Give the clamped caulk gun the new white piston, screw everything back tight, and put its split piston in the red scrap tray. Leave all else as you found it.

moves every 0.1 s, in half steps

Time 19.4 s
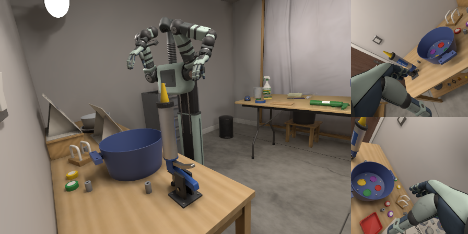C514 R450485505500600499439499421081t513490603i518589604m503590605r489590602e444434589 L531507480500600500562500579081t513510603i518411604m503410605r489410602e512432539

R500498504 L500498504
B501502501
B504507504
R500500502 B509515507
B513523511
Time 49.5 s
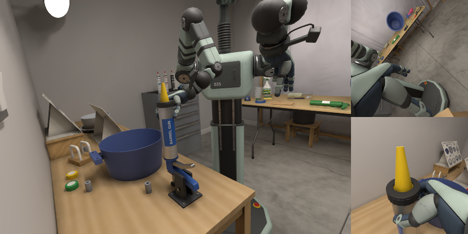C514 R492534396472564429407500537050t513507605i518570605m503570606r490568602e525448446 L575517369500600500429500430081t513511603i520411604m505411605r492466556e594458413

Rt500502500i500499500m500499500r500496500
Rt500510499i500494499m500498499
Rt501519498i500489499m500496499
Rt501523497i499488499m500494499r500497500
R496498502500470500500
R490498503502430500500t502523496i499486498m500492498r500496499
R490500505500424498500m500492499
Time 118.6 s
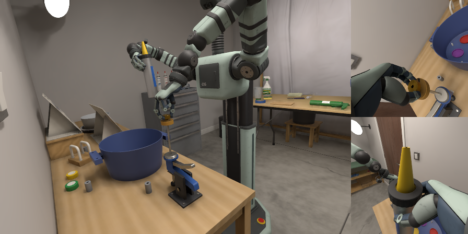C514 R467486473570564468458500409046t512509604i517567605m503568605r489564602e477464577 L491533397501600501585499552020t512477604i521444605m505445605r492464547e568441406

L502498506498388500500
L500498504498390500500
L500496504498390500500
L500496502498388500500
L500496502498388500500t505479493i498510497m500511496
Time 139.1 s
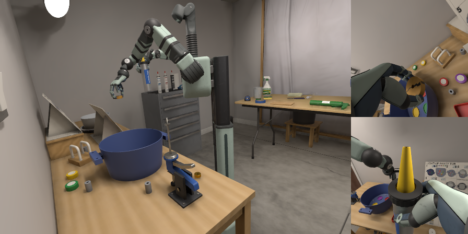C514 R445486577534564431410500456046t513509604i517567605m503568605r489564602e519464650 L415523503500600500556500583038t513486604i520435605m505436605r492464547e478441492

B509478445
B508482454
B506486464
B505490474
B503494486
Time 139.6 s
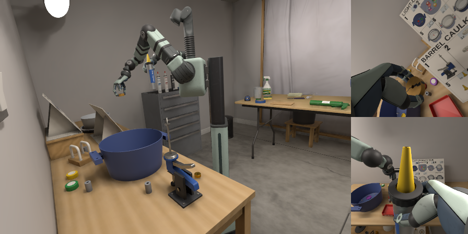C514 R451486601522564426404500471046t513509604i517567605m503568605r489564602e535464662 L409523533500600500568500573038t513486604i520435605m505436605r492464547e470441512

hold
hold
L513538483500522500500 B500500500
L522576473500546500500
L528590470500554500500
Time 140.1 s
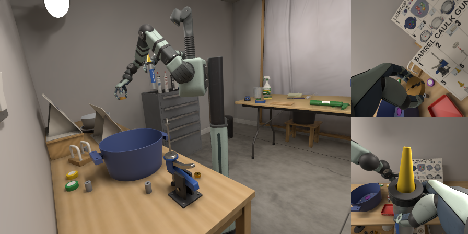C514 R452486602522564426404500472046t513509604i517567605m503568605r489564602e536464663 L411531532500600500580500560038t513486604i520435605m505436605r492464547e467441509

L528592468502554500500
L528590468502554500500
L528588468502554500500
L528588468500554500500
L528590468500554500500
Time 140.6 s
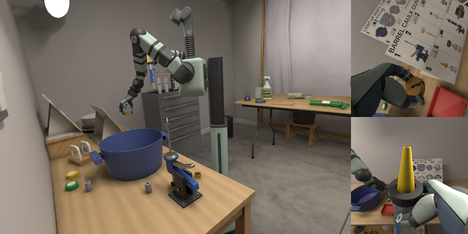C514 R452486602521564426404500472046t513509604i517567605m503568605r489564602e536464663 L418555524501600500599500514038t513486604i520435605m505436605r492464547e457448497

L528592468502554500500
L528590468502554500500
L528590468502554500500e468586394
L524582469502550500500e479576419
L515550479500532502500e490544461
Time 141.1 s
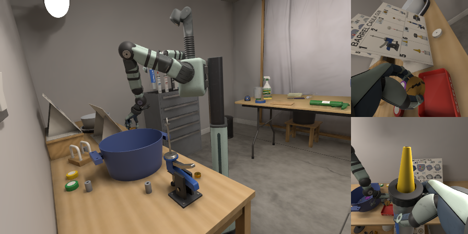C514 R451486602522564426404500472046t513509604i517567605m503568605r489564602e536464663 L425580516501600500594499466038t513486604i520435605m505436605r492464547e447468474

hold
hold
hold
Rt500523496i501489499r500497500
hold
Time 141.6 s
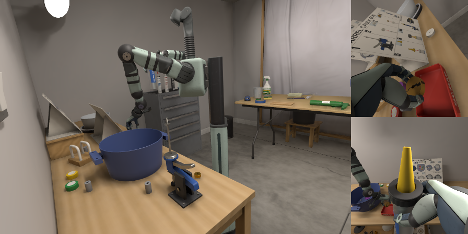C514 R452486603521564426404500472046t513509604i518567605m503568605r489564602e536464663 L425582516500600500592500460038t513486604i520435605m505436605r492464547e446470473

L502518500
L500554506
L500572508
L500568504
L502552498
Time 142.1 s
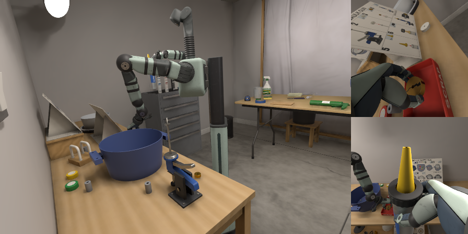C514 R451486602522564426404500472046t512509604i519567605m503568605r489565603e536464663 L425595517500600500592500460038t513486604i520435605m505436605r492464547e441482476

L504540498
L502530498
L502524498
L502516498
hold
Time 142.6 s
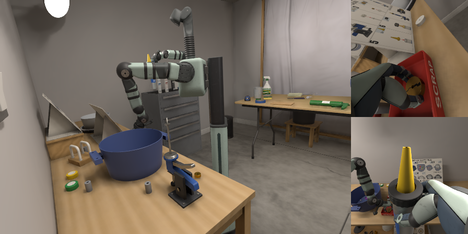C514 R452486602521564426404500472046t512509604i519567605m503568605r489565603e536464663 L425603517500600500592500460038t513487604i520436605m505436605r492464547e439490478

hold
Rt502523496i499489498r500496499 Lt500486498i499507499m501506499
L502502498t500495500i500502500m500502500
L502500498t500501500i500499500m499500500
L502498498m500499500
Li500499500m500499500
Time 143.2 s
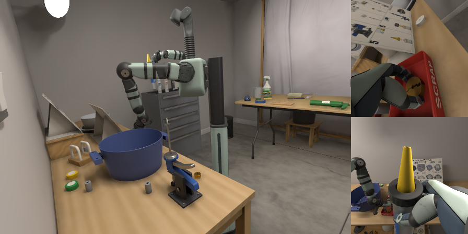C514 R451486602522564426404500472046t513509604i518567605m503568605r489564602e536464663 L425603517500600500592500460041t512489604i520434605m505435605r492464547e439490478

L502490498t500501500i500499500m500499500
L502454500500506500500t500503500i500497500m500497500
L502414500500512500500t500507500i500494500m500493500r500501502
L500396504500514500500t500508500i500491500m500490500r500501504
L497398512500516500500t500507500i500492500r500501504e539408480
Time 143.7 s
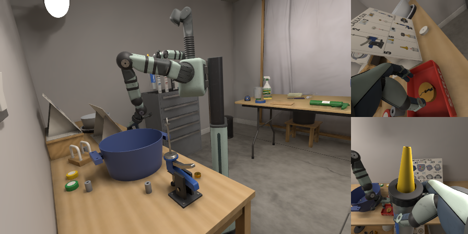C514 R451486602522564426404500472046t513509604i518567605m503568605r489564602e536464663 L425588517500600500589500454054t512495604i520428605m505428605r492465549e444475475

L486410531500518500500r500501505e534420502
L475426554500522500500r500501505e522436531
L464454574500522500500
L457478589500522500500
L457494595500522500500
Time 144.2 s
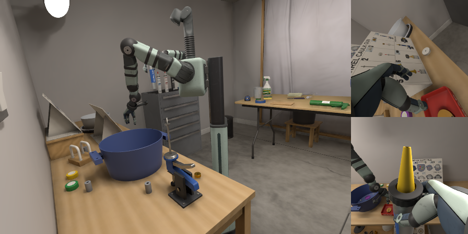C514 R452486602522564426404500472046t513509604i518567605m503568605r489564602e536464663 L418571533500600500578500438063t512499604i520423605m505424605r492467555e448462483

L457498595500522500500
L457498591502520500500
L457498591502520500500
L457500591500520502500
L457504591500522502500
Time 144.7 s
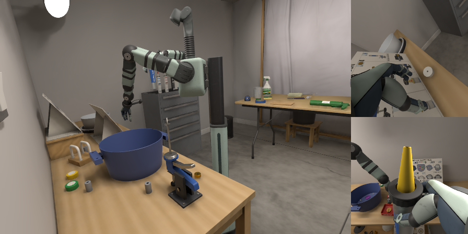C514 R452486602521564426404500472046t513509604i518567605m503568605r489564602e536464663 L406571559500600500565499424063t512499604i520423605m505424605r492467555e444468501

L459522587502524500500
L466542574502524500500
L479570545500524502500
L491584515500522502500
L500558498
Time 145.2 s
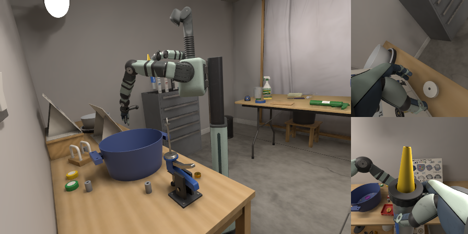C514 R451486603521564426404500472046t513509604i518567605m503568605r489564602e536464663 L398585575500600499546499411063t512499604i520423605m505424605r492467555e440487514

L504520496502504500500
hold
hold
hold
hold
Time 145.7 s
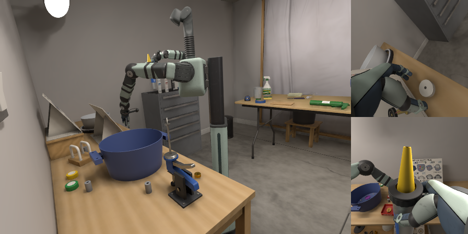C514 R452486603521564426404500472046t513509604i518567605m503568605r489564602e536464663 L399588575501600500545500410063t512499604i520423605m505424605r492467555e440490514

L498498498
hold
hold
L502498498
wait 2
L500522504
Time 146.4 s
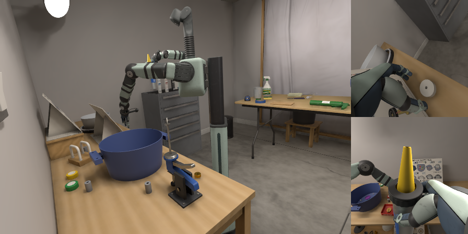C514 R452486603522564426404500472046t513509604i518567605m503568605r489564602e536464663 L398588575501600500545500411063t512499604i520423605m505424605r492467555e440490514

L499546510
L498552508
L498542504
L502534500
L504528498
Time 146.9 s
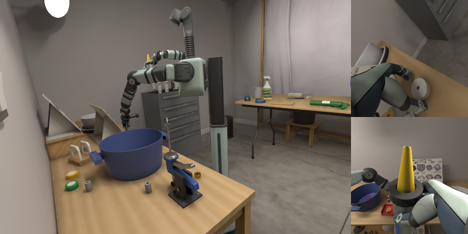C514 R451486603522564426404500472046t513509604i518567605m503568605r489564602e536464663 L397600578501600500545500411063t512499604i520423605m505424605r492467555e440501517

L502520496
L502516496
L502508498
hold
hold
hold
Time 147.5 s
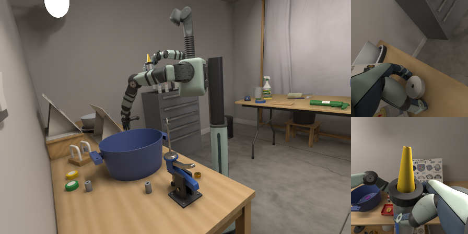C514 R452486602521564426404500472046t513509604i518567605m503568605r489564602e536464663 L398603578501600500545500411063t512499604i520423605m505423605r492467555e441505517

Lm501499500
hold
L504500498
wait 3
Lt500496500i500504500m500504500
Lt500495500i500505500m500505500
Lt500495500i500505500m500505500
Lt500495500i500505500m500505500
Lt500495500i500505500m500505500
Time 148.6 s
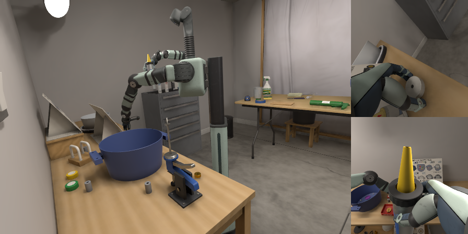C514 R452486603521564426404500472046t513509604i518567605m503568605r489564602e536464663 L398603578501600500545500411052t512493604i520429605m505427605r492467555e441505517

Lt500495500i500505500m500505500
Lt500495500i500505500m500505500
Lt500496500i500505500m500505500
Lt500496500i500505500m500505500
Rt500523496i499489499 Lt500501500i500499500m500504500
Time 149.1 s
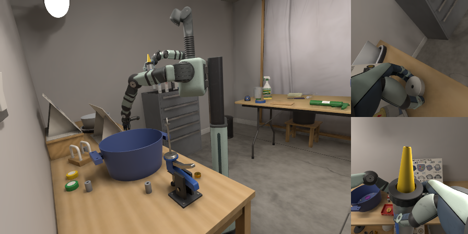C514 R452486603521564426404500472046t513509604i518567605m503568605r489564602e536464663 L398603578501600500545500411041t512489605i520435605m505434605r492467555e441505517

Lt501500500i500501500m500499500
Lt501493500i499504500m500502500
Lt501485498i499507499m500505499r500500498
Lt501481496i499510498m500508498
Lt501483497r500500497
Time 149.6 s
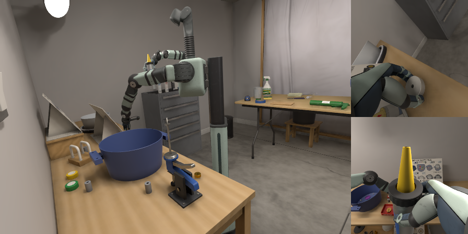C514 R452486603521564426404500472046t513509604i517568605m503568605r489564602e536464663 L398603578501600501545500411039t513486604i520435605m505435605r492466554e441505517

L502498496t501483497i499512498m500509498
Lt500486498i499510499m500508499r500500498
Lt500488498i499509499m500507499r500500498
Li499508499m499506499r500500498
Lr500500498
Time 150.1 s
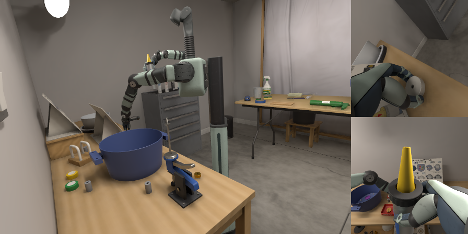C514 R452486602522564426404500472046t513509604i517568605m503568605r489564602e536464663 L398603577501600500545500411039t512487604i520436605m505436605r492466550e441505517

Lr500499498
hold
L502490498
L502474498r500499499
L500462500
L502458500
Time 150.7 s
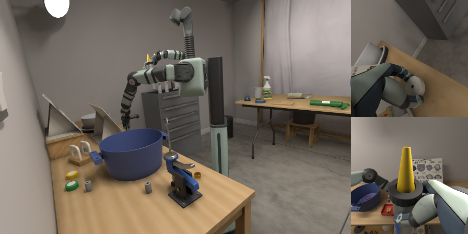C514 R451486602522564426404500472046t513509604i517568605m503568605r489564602e536464663 L398599577501600500545500411039t512487604i520436605m505436605r492465548e440501517

L502458498
L502458498r500499499
L502468498
hold
L502496498
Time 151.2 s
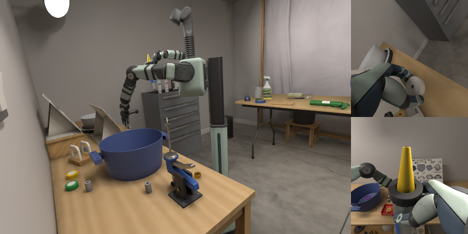C514 R452486602521564426404500472046t513509604i517567605m503568605r489564602e536464663 L398591577501600500545500411039t512487604i520436605m505436605r492464547e440493516

hold
hold
L505462486500488500500e499466482
L510428473500472500500e502428474
L512418461500452502500t500486498m501506498
L513424455500436502500t500485498i499509499m501507498
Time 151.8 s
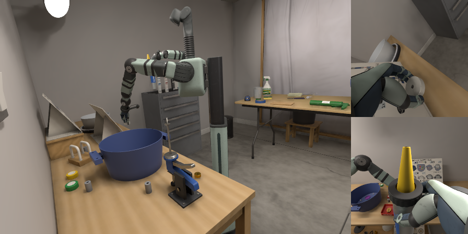C514 R451486602522564426404500472046t513509604i517568605m503568605r489564602e536464663 L399580573500600500562500421039t512487604i520436605m505436605r492464547e441480511

L515424451500432500500t501483497i499510499m500508498
L515418445500430500500t501482497
L515416443500430500500i499510498
L515416443498432500500
L515416441498432500500
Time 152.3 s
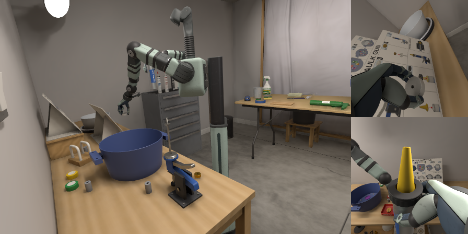C514 R451486602522564426404500472046t513509604i517568605m503568605r489564602e536464663 L402558559500600501597500474038t511487604i520436606m505436605r492464547e450460509

L517418441500432500500
L517416439500430500500
L515416441498430498500
L515416441498430498500
L517418441500430500500
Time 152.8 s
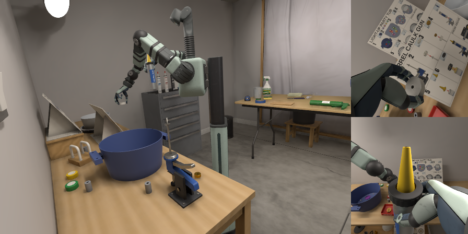C514 R452486602522564426404500472046t513509604i517567605m503568605r489564602e536464663 L406536543500600500593500536038t511487604i520436605m505436605r492464547e460447509

L517416441500430500500t503482497
L517422445500434498500e535476518
L512450465500458498500e525486519
L505482488500484498500e511498513
Lt501484497i499508498m500506498
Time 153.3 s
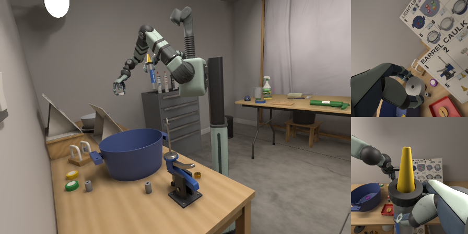C514 R452486603522564426404500472046t513509604i517567605m503568605r489564602e536464663 L409521533500600501569500573038t512487605i520436605m505437605r492464547e468441511

Lt501487498i499507499m500505499
hold
hold
B500501502
B498504510
